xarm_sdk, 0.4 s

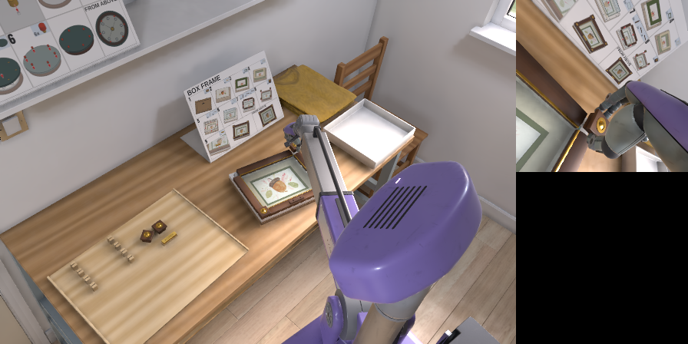R 795 -446 75, -8 -27 -96, 99 -10 -5, 33, tips 16 22 123, 24 69 123, 6 70 122, -8 29 64, -17 31 56. Base. Camera -173 553 1390, 52 -44 -73, -60 -80 6
arm.set_servo_cartesian([794.8, -445.8, 74.7, -176.9, 15.8, 84.8])
arm.set_gripper_position(299)
arm.move_thumb(15.9, 21.6, 122.5)
arm.move_index(24.2, 68.8, 123.1)
arm.move_middle(6.3, 69.7, 122.4)
arm.move_ring(-8.2, 28.8, 64.0)
arm.move_little(-17.1, 31.2, 56.3)
base.move(0.0, 0.0, 0.0)

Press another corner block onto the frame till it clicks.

arm.set_servo_cartesian([795.2, -446.0, 75.4, -175.2, 20.4, 86.2])
arm.set_gripper_position(165)
arm.move_thumb(18.1, 40.5, 118.0)
arm.move_index(22.4, 57.3, 120.6)
arm.move_middle(6.0, 63.3, 120.4)
arm.move_ring(-8.6, 29.2, 62.3)
arm.move_little(-15.8, 31.3, 57.3)
base.move(0.0, -0.1, 0.0)
